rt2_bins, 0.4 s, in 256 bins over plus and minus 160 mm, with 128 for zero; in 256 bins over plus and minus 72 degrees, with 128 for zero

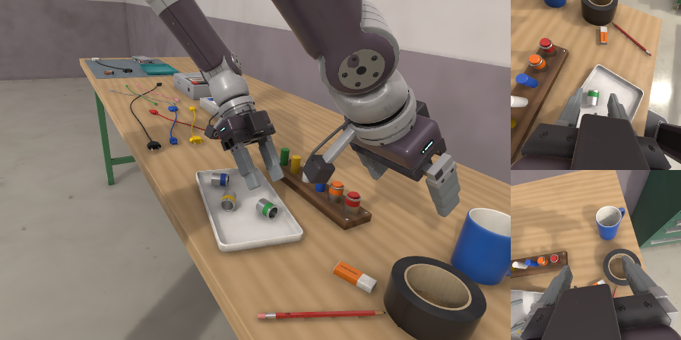R 701 -148 170, 65 9 -75, 15 -99 1, 94. L 596 71 80, 21 -61 -77, -95 -32 0, 48. Camera 358 -425 369, 36 82 -45, 93 -37 7

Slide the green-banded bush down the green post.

0 128 128 128 128 128 128 0 127 133 118 128 128 128 124
